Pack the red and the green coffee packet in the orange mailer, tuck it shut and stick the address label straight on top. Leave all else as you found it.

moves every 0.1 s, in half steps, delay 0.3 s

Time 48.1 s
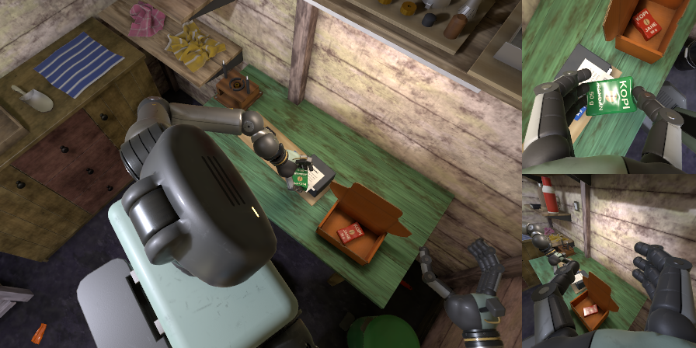C564 R597666286496507600598481505076t500447645i523541646m500541646r477541646e547705186 L535755364554584498480511403065t500546645i523466647m500463646r477463647e425699386

Rt500510500i500489500m500489500r500489500 L584526418500458500500
Rt500511500i500495500m500495500r500495500 L582530422502458501500
Rt500512500i500495500m500495500r500495500 L580532428503460499500e643498478
Rt500512500 L578532434503462499500e635496456
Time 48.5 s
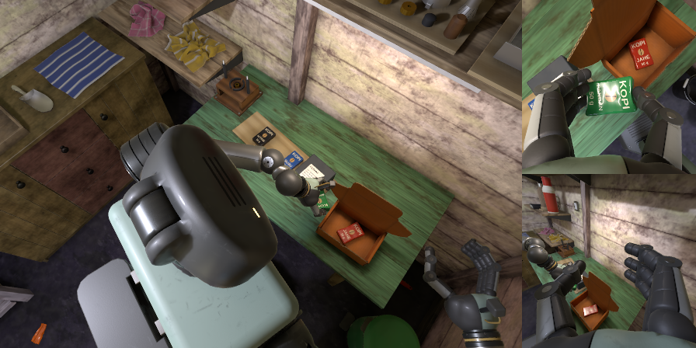C564 R597666286496507600598481505052t500458645i523528647m500528647r477528647e547705186 L553758345553584515512510401065t500546645i523466647m500463646r477463647e445713372

Rt500512500i500498500m500498500r500498500 L571536441501466498500e617498437
Rt500505499i500496499m500496499r500496499 L554544464501476498500e577500440
Rt500501500i500499500m500499500r500499500 L534556488501486498500e539504454
Rt500502500i500500501m500500501r500500501 L518562509
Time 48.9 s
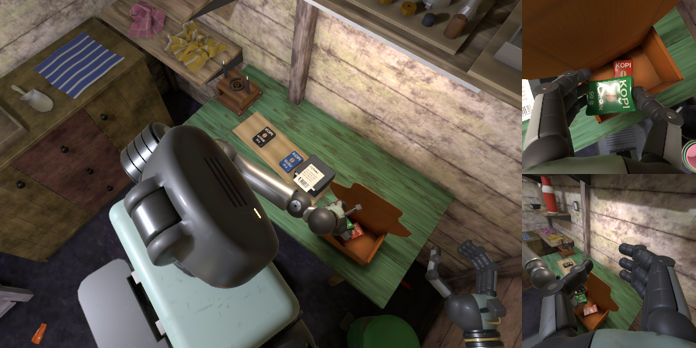C564 R597666286496507600598481505034t500470645i523522647m500522647r477522647e547705186 L571766329545584530540511409065t500546645i523466647m500463646r477463647e474713363

Rt500505499i500499500m500499500r500499500 L511562516
Rt500513496i500495498m500495498r500495498 L506548513
Rt500502500i500501500m500501500r500501500 L501530506
L499518502
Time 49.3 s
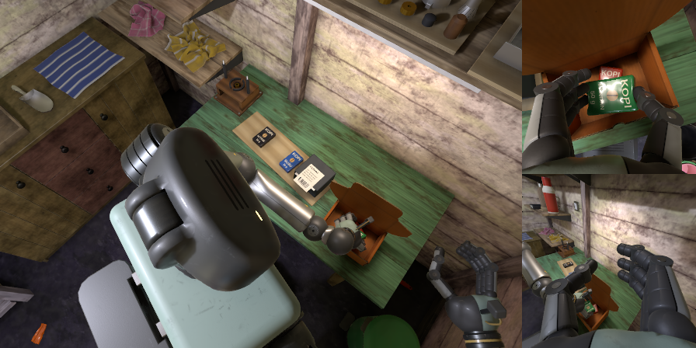C564 R597666285496507600598481505029t500474645i523521647m500521647r477521647e547706186 L578779327542583535549511414065t500546645i523466647m500463646r477463647e479714355

L497512501
hold
hold
hold
